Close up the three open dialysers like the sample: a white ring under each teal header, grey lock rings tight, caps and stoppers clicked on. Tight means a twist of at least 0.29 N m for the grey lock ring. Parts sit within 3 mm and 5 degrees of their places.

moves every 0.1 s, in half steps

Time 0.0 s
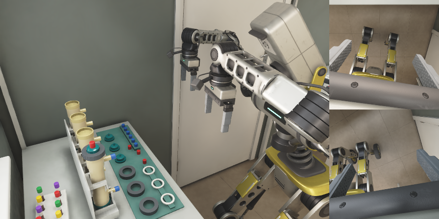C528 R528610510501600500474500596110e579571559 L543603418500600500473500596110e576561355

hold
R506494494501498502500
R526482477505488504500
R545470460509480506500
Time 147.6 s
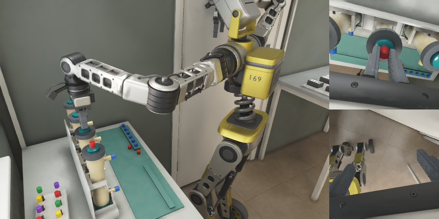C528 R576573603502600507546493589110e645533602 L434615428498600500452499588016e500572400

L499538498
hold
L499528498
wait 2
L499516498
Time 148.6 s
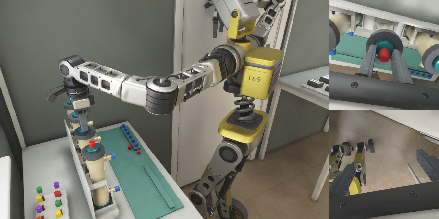C528 R575573603502600507546493588110e645533602 L434616427500600500452500588028e500572400

L500496500
L500482500
L501466502
L504454507501498502500
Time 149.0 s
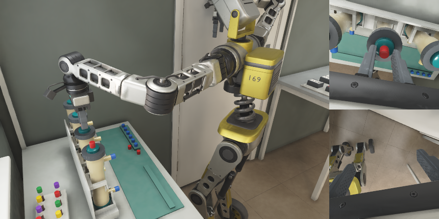C528 R575573603502600507546493588110e645533602 L434614427501600500452500588028e499572401

L514452515500494500500
L530468529500488500500
L547492544500482500500
L559516557500474500500
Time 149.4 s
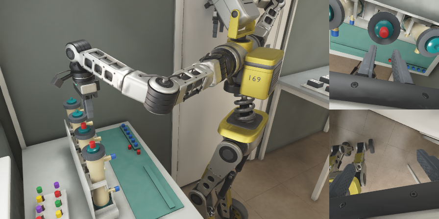C528 R575573603502600507546493588110e645533602 L440606433500600500445500584028e501571400

L565532566500470500500
L564544568500468500500
L561554568501466497500
L555564565501464497500
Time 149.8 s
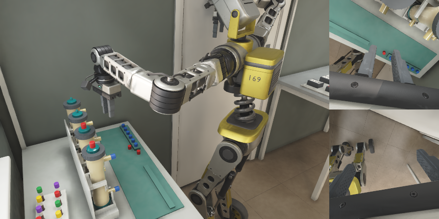C528 R575573603502600507546493588110e645533602 L453615448500600500427500569028e504570397

L546570561502464499500
L538578557500464500500
L534584554500466500500
L529588550502466499500
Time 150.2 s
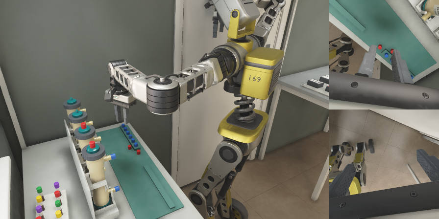C528 R575573603502600507546493588110e645533602 L462631460500600499412501548028e500572400

L527588547503466501500
L525590548501466502500
L525590548500466500500e464534532
L524590546500468500500e464534537
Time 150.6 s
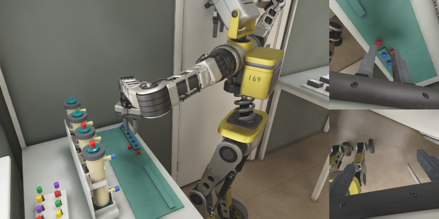C528 R575573603502600507546493588110e645533602 L468651470500600500403501524028e494578405

L522588543501470502500e468536539
L521588537500474500500e472542539
L515582528500478500500e480540532
L508564516e487530525
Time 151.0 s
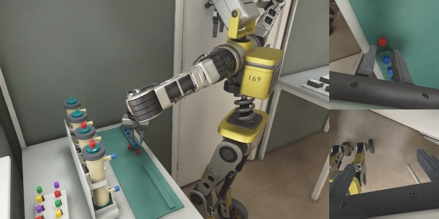C528 R575573603502600507546493588110e645533602 L472669478500600500400500505028e488587414

L504542507500494500500
L502520503
L500506500
L500500500
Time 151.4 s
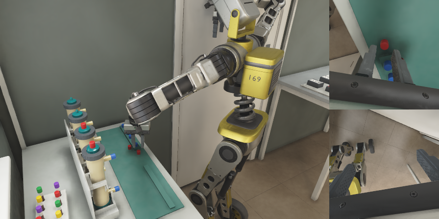C528 R575573603502600507546493588110e645533602 L472675479500600500400500502028e487589416

hold
L500502500
L498510501
L498520501
L500530500
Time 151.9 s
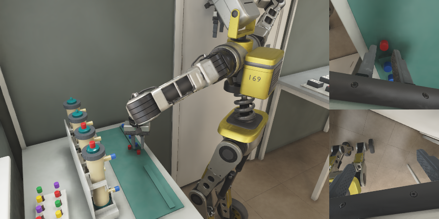C528 R575573603502600507546493588110e645533602 L472677479500600500400500503028e486590416

L499534498503500501500
L500530500
L500522500
hold
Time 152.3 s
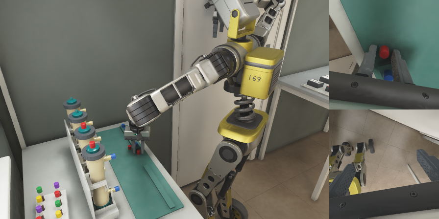C528 R575573603502600507546493588110e645533602 L472683479500600501400500503028e486593418

hold
L500500500
L500500500500500500472
hold
